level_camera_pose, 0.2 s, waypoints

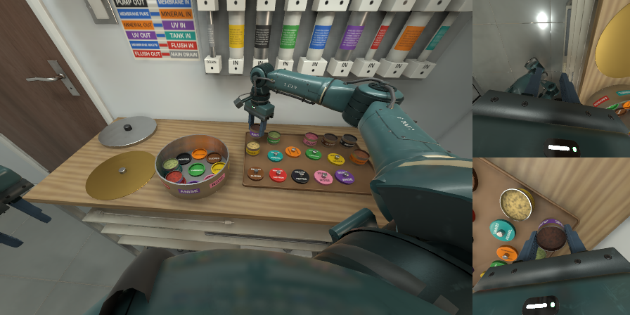R 82 370 542, 0 100 0, -63 -1 78, 51. L -393 303 119, 1 100 0, 32 0 95, 36. Base. Head -26 44. Camera 1252, 0 70 72, 100 0 0
R521593385500600500437499578051 L402576280501600500532500595036 B500500500 E500500

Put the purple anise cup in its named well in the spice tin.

R518582382500600500437500577041 L402576280501600500533500594036 B499500500 E501499
